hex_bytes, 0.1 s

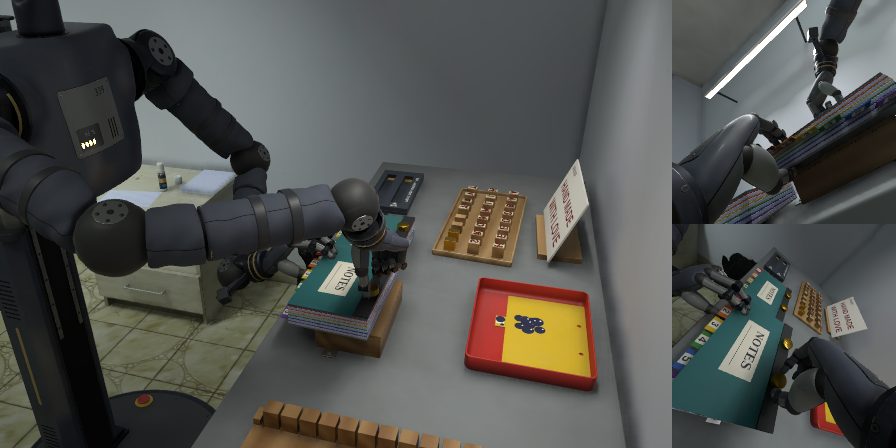R 51 543 848, 0 100 0, 45 0 89, 14, tips 15 26 124, 15 68 126, 7 43 73, -10 40 65, -22 39 60. L -25 585 988, 93 19 -30, -18 98 6, 35, tips 14 -23 124, 22 -73 125, 5 -72 124, -11 -43 56, -22 -42 51. Base. Camera 1433, -1 45 89, 100 2 0

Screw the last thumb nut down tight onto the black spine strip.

800800800800800800FFF800800800800800800800800800800800800800800800800800800800800800CBC800800800800800800800800800800800800800800800800800800
